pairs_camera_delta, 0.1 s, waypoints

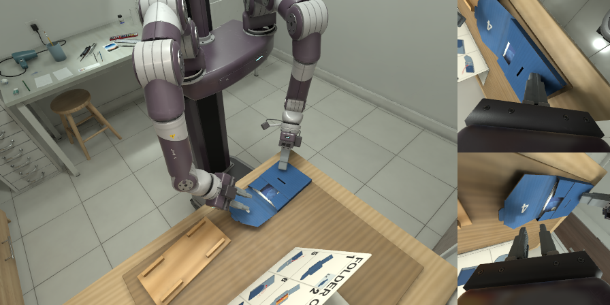R 48 147 785, 72 39 57, 27 -92 30, 26. L 193 48 934, -15 97 17, 30 -11 95, 0. Base. Camera 1558, -7 -67 -74

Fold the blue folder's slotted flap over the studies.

R: position x=-33 y=+26 z=-16 rotation rx=+7.5 ry=+10.0 rz=+12.6 | L: position x=+1 y=+2 z=+3 rotation rx=+0.4 ry=-0.1 rz=-0.3 | base forward=+0 left=+0 turn_left=+0.0
